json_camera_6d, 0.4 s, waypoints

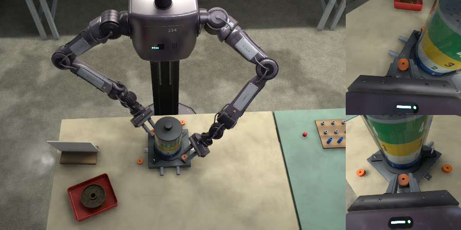R -98 84 1828, 58 77 27, -66 63 -40, 27. L 59 203 1751, -69 62 37, -42 -76 49, 27. Base. Camera 1643, 0 -54 -84
{"right": {"position": [-0.098, 0.084, 1.828], "rotation": [0.480, -0.059, -0.875, -0.659, 0.634, -0.404], "gripper": 0.027}, "left": {"position": [0.059, 0.203, 1.751], "rotation": [-0.585, -0.189, -0.788, -0.419, -0.762, 0.494], "gripper": 0.027}, "base": [0.000, 0.000, 0.000]}

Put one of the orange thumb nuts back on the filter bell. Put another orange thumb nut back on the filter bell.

{"right": {"position": [-0.098, 0.088, 1.834], "rotation": [0.481, -0.059, -0.875, -0.659, 0.634, -0.405], "gripper": 0.037}, "left": {"position": [0.058, 0.207, 1.757], "rotation": [-0.585, -0.189, -0.789, -0.419, -0.762, 0.493], "gripper": 0.042}, "base": [0.000, 0.000, 0.000]}
